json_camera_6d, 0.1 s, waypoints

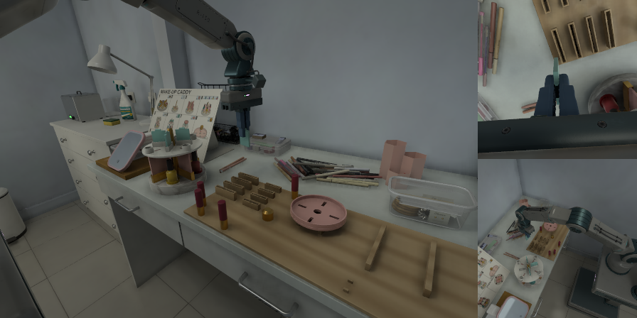R 15 -78 679, 8 92 37, -81 28 -52, 4. Base. Camera 349, -7 -92 -37
{"arm": {"position": [0.015, -0.078, 0.679], "rotation": [0.585, 0.262, -0.767, -0.807, 0.278, -0.521], "gripper": 0.004}, "base": [0.000, 0.000, 0.000]}

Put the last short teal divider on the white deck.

{"arm": {"position": [-0.064, -0.121, 0.725], "rotation": [0.388, 0.323, -0.863, -0.919, 0.209, -0.335], "gripper": 0.000}, "base": [0.000, 0.000, 0.001]}
